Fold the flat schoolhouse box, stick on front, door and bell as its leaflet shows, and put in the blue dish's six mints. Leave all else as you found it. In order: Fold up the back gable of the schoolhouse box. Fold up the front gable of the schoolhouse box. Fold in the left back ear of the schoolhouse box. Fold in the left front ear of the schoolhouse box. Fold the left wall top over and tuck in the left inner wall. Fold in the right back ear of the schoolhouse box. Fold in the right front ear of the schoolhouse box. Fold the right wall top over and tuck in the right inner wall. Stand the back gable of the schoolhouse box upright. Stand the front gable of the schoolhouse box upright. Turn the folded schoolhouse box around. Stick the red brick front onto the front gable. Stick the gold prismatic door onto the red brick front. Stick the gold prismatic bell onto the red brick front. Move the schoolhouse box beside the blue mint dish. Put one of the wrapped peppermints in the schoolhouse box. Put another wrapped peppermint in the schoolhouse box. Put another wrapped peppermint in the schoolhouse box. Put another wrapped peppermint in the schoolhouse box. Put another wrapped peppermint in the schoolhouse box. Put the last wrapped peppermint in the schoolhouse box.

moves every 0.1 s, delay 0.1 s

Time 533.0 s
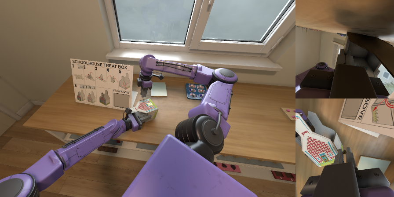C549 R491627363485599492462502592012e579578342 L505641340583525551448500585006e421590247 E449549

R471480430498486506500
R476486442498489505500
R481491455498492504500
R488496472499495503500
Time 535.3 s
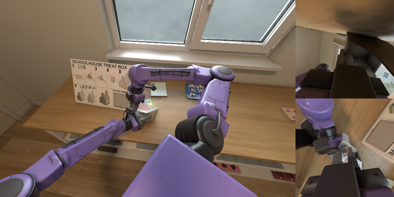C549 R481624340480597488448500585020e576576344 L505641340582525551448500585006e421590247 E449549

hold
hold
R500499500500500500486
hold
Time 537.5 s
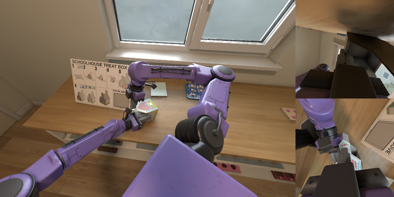C549 R481618339479597488448500585000e576575344 L505640339582526550448500585006e421589247 E449549

R498455498 L499471500
R499469499 L500471500
R499483500 L500474500
L500482500
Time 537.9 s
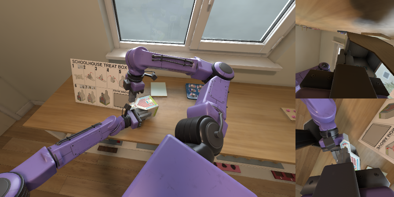C549 R481606339479597488448500585000e574572346 L505632340582526551448500585006e419582247 E449549

R500498500 L500490500
L500496500
hold
hold
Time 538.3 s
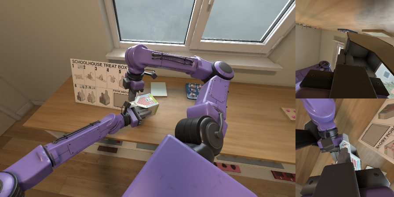C549 R481606339480597488448500585000e574572346 L505629340582526551448500585006e419581247 E449549

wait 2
B499500496
B498500490
B497500481
B495500473
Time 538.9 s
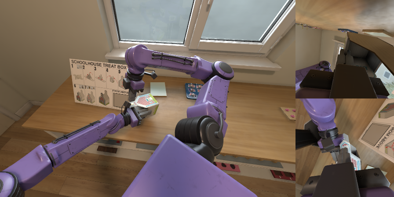C549 R481606339480597488448500585000e575572345 L505629340582526551448500585006e419581248 E449549

R501500500 L501500500 B493500465
B492500457
B491500450
R501500500 B490501443
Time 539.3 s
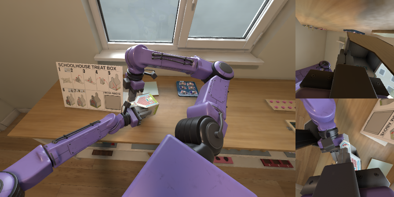C549 R481606339480597488448500585000e577572344 L505629340582526551448500585006e420581249 E449549

L501500500 B488501438
R502500500 B487501432
L502499499 B486501427
B486501422
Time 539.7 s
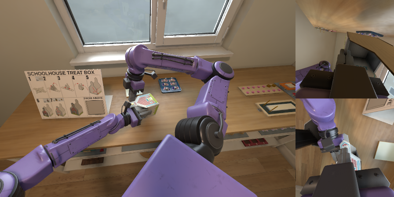C549 R481606339480597488448500585000e578572343 L505629340582526550448500585006e420581249 E449549

B485501418
B484501415
B483501412
R501499499 B483502410
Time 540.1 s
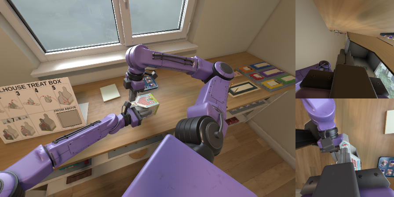C549 R481606339480597487448500585000e579572343 L505629340582526550448500585006e421581249 E449549

B483502409
B483502409
B483502411
B484502411
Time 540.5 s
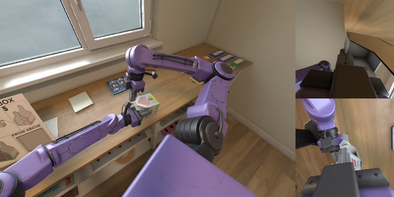C549 R482606339479597487448500585000e579572342 L505629340582526550448500585006e420581249 E449549

B484502413
B484502415
B484502418
B485501422
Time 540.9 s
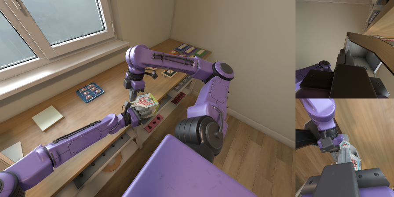C549 R482606339479597487448500585000e578572343 L505629340582526550448500585006e420581249 E449549

B487501427
B488501432
B489501437
R499500499 L499500500 B489501444
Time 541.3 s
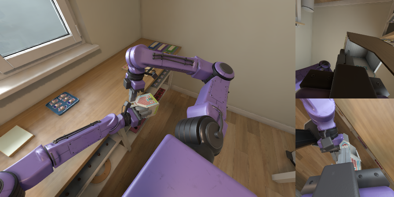C549 R482606339479597488448500585000e577572343 L505629340582526551448500585006e420581249 E449549

B491501450
B492501457
R498500500 B494501464
R498500500 L498500500 B495501473
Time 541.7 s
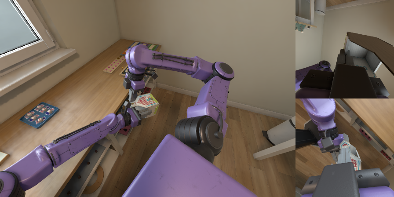C549 R481606339479597488448500585000e576572345 L505629340582526551448500585006e419581248 E449549

B496501480
B498501488
R499500499 B500501493
B504501491
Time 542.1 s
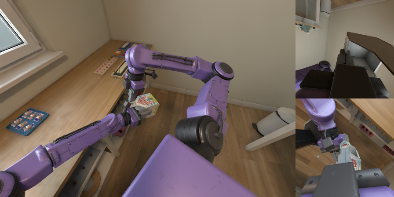C549 R481606339479597488448500585000e574572346 L505629340582526551448500585006e418581247 E449549

L498500500 B509500479
L500500500 B516500465
B521500451
R501500502 B526499440
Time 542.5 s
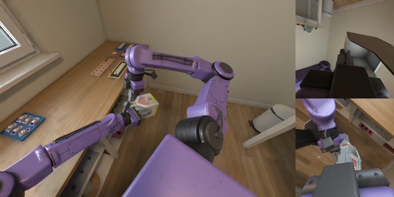C549 R481606339480597488448500585000e575572346 L505629340582526551448500585006e418581250 E449549

B530498428
L501500500 B534498420
R501500501 B536497415
B538497411
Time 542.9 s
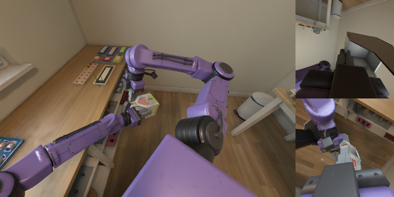C549 R481606339480597488448500585000e576572345 L505629340582526551448500585006e418581251 E449549

L501500500 B539497409
B539497411
B538496412
B536497417
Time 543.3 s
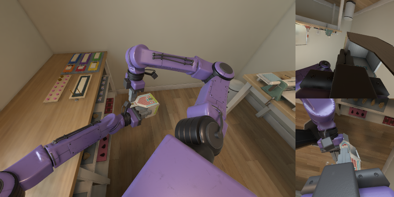C549 R482606339480597488448500585000e577572345 L505629340582526551448500585006e418581251 E449549

B533497426
B528497436
L499499499 B524498445
B519498459
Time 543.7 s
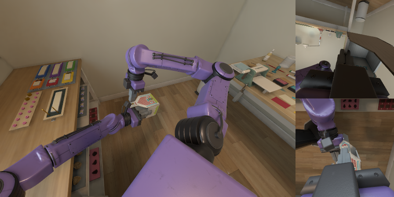C549 R482606339480597487448500585000e576572345 L506629339582526550448500585006e419581249 E449549

B513499473
R498500499 B507499486
L498499499
R499499498 L499499499
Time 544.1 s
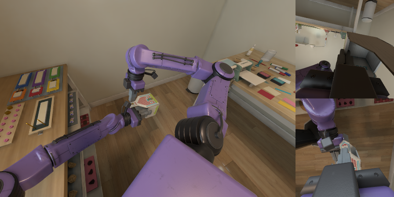C549 R481606339479597487448500585000e574572345 L505629339582526550448500585006e419581247 E449549

hold
hold
hold
hold
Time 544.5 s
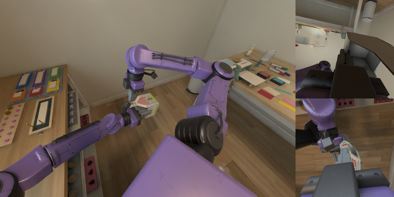C549 R481606339480597488448500585000e574572345 L505629340582526551448500585006e419581247 E449549

B500500500
E506500
E524500
E550500
E581500
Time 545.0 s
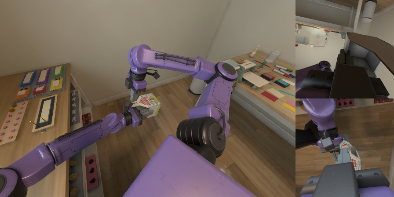C549 R489606340479597489454500589000e582572340 L512629339586526545454500589006e420581253 E453549

E610500
E636500
E657500
E671500
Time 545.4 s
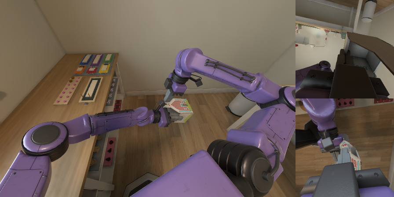C549 R542606334476597500502500600000e624572289 L562629321597526498502500600006e440581289 E482549

E679500
E679500
E672500
E658500
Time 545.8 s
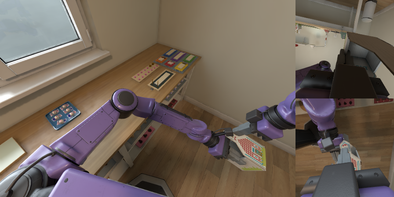C549 R600606282482597516568500573000e631572194 L607629259571526435568500574006e494581316 E523549

E637500
E611500
E581500
E549500
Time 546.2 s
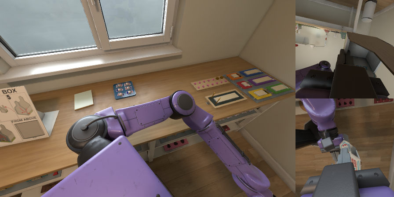C549 R611606228493597523595500531000e596572136 L606629204530526408595500531006e536581310 E553549

hold
hold
hold
hold
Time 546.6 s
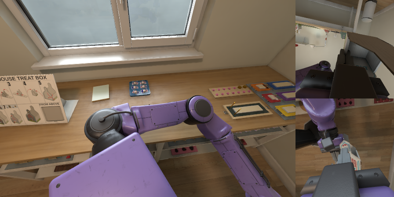C549 R611606218495597523597500522000e587572128 L604629196522526406597500523006e543581306 E558549

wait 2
R512494492499500500500
R524487485497500499500 L499500502
R532482481494500499500 L493502512504503500500
R529483483491500498540 L487504524508507501500
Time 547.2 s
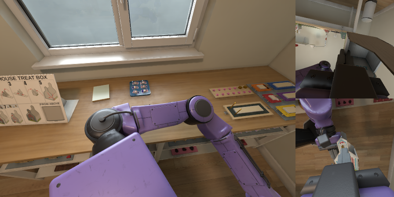C549 R616603215495598521597500523000e588571129 L603629196522526406597500522006e543580307 E558549

R511492495488500497540 L479507538513511501500
R491502508485500496540 L472508548516514502500
R478512516485500496523 L468509555518516502500
R475517517487500497500 L465509559519517502500
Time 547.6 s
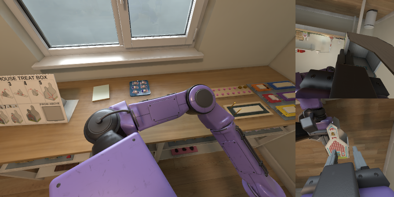C549 R617602215498600507597500523060e592567134 L596632209510540409599499510006e541567312 E558549

R482514512491500498500 L464509560519517501500
R490509506 L464509559519517500500
L463508558518517499500
R498501501 L463507558518518499500
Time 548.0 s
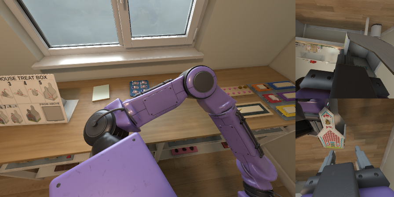C549 R613606218500600499597500523060e595564137 L585634227495557418600499493006e536553315 E558549

L462505559517518498500
L462504559517517497500
L461502559516517496500
L461501558516517496500
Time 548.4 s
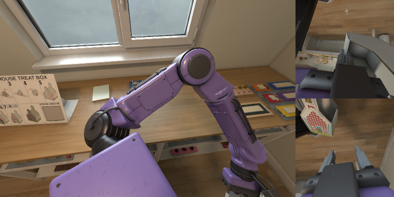C549 R612606218500600500597500523060e595564137 L573636245484571431597498475006e529542317 E558549

L461501558516517496500
L461501558515516495500
L461502558514516495500
L461502558513516494500e470475508
